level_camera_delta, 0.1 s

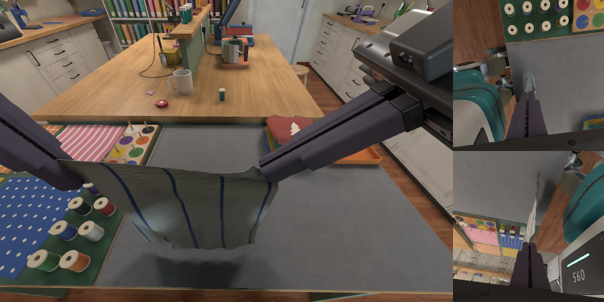R 54 148 119, -72 70 -1, 2 2 -100, 2. L -179 157 113, 17 98 1, -2 -1 100, 2. Base. Head 0 46. Camera 1258, 0 72 70, 100 0 0

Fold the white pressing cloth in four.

R496502487499502500498 L495502492499502500499 B500500500 E500501
